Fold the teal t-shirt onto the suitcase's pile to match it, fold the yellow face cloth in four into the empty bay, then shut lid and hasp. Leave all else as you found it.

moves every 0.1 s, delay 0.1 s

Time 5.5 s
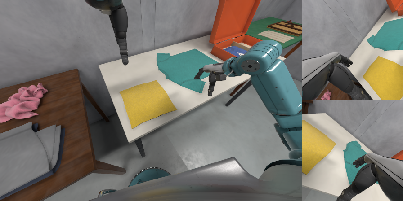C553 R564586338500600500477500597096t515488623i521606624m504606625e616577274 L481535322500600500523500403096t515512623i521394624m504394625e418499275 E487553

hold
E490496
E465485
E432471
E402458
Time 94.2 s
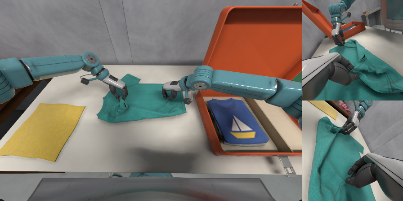C555 R524611333500600502423499563009t515535625i521559626m504559626e608553285 L459611331500595470400497492000t517456623i521442626m504449623e399542291 E500554

R501501495499505500500t500496500i500503500m500503500
R501501494500506500500
R501501493500506500500t500495500i500505500m500505500
R502501494499507500500t500498500i500503500m500502500e502500498
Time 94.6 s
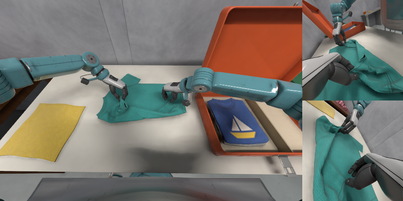C555 R525611331500600501427499568017t515531625i521562626m504563625e609554285 L459611331500595470400497492000t517456623i521442626m504449623e399542291 E500554

R502502495499508500500t500494500i500506500m500506500e501500499
R501502496499507500500t500498500i500502500m500502500
R500503497499506500500t500494500i500505500m500506500
R500504499500504501500
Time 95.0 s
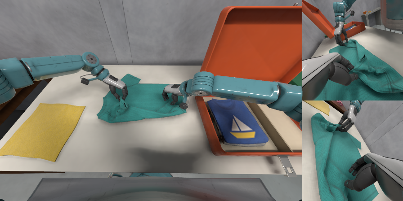C555 R525612328500600500435500576027t515526625i521568626m504568625e609555284 L459611331500595470400497492000t517456623i521442626m504449623e399542292 E500554

R500507500
R500508500500501500500
R500510500
R500510500
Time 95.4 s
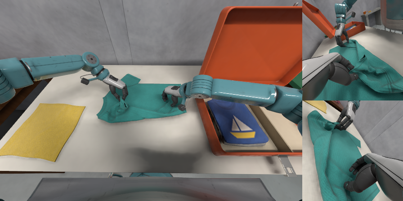C555 R525614328499600500438500578034t515522625i522571626m504572626e609557284 L459611331500595470400497492000t517456623i521442626m504449623e399542292 E500554

R500509500
R500506500
hold
R500501500
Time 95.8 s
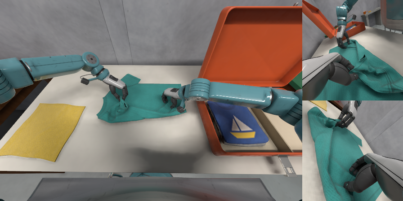C555 R525618328500600500438500578035t515522625i522571626m504572626e608559283 L459611331500595470400497492000t517456623i521442626m504449623e399542291 E500554

R500501500
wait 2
R500500499t501502500i500499500m500498500
R501500499t500504500i500497500m500497500
R502500499t501507499i499495499m500498499
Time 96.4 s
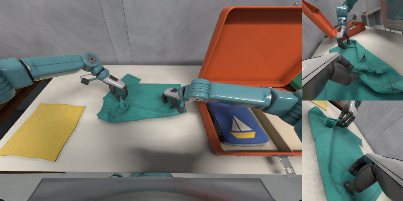C555 R525618328500600500438500578033t515523625i521571626m504571626e608559283 L459611331500595470400497492000t517456623i521442626m504449623e399542292 E500554

R501500498t501517496i499489497m501495498
R501501498t502527491i499483495m501491497
R501501499t503532486i499480492m501489496
R501500499t503526487i500482493m500490497
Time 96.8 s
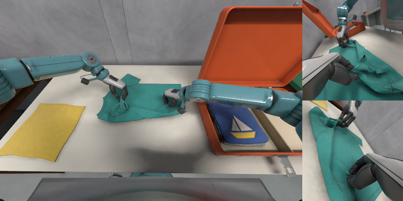C555 R526618327500600500438500578001t516544619i520557622m505562622e609559283 L459611331500595470400497492000t517456623i521442626m504449623e399542292 E500554

R501499498t503522489i500483493m500492498
R502500498
Rt503518491i497482493m500495499
R501500499t503516492i496484493m500495499
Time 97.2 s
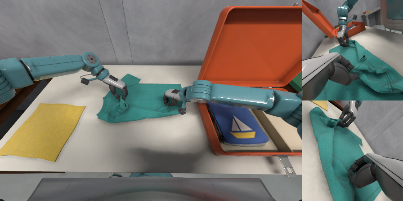C555 R527618327500600500438500578000t516547619i523557623m505557622e610559282 L459611331500595470400497492000t517456623i521442626m504449623e399542292 E500554

R501500498t503517492i497483493m500494499
R502500498t504516493i498483493
Rt505520491i499480492m500493498
R501500499t505523488i498478490m501491497
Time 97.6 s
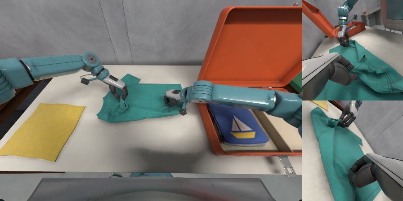C555 R527618326500600500438500578000t514547620i521557624m504557623e610559282 L459611331500595470400497492000t517456623i521442626m504449623e399542292 E500554

R501500498t506525485i499475488m501490496
R502500498t506528483i499473487m501489495
Rt506528483
Rt506529482
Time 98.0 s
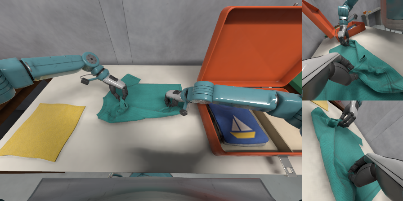C555 R528618325500600500438500578000t515547620i522556625m504556624e611559281 L459611331500595470400497492000t517456623i521442626m504449623e399542292 E500554

Ri497473486m501488494
hold
Rt506530482
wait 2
R502498499 L500498498
R504495498499500500500 L501496496501500500500
R506492497499501500500 L501494495502500500500
R506490496499501500500 L501493493503500500500
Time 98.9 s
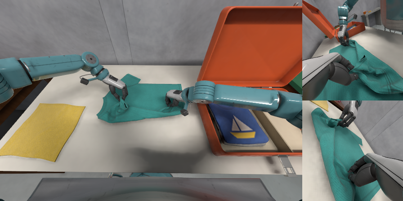C555 R528617325500600499438501578000t515547621i522556625m505556624e612558280 L459610331500595470400497492000t517456623i521442626m504449623e398541291 E500554

R507490496498501500500 L501493492
R507490495498501500500i497472485 L500492492502500500500
R508490494498501500500 L501492492503500500500
R509489493498502500500 L501492490503500500500
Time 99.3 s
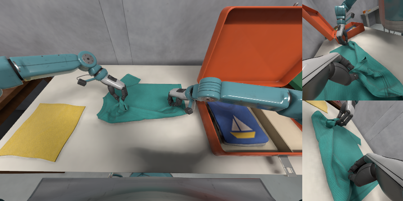C555 R531613323499600497439502579000t515547621i522556625m505556624e614555279 L460607328499596474400497492000t517456623i521442626m504449623e394539289 E500554

R509490492498502500500 L501491489503500500500
R509491492497502499500 L501491489504500500500
R509493491497501499500 L501492488504500500500
R509494490496501500500 L501492488503500499500
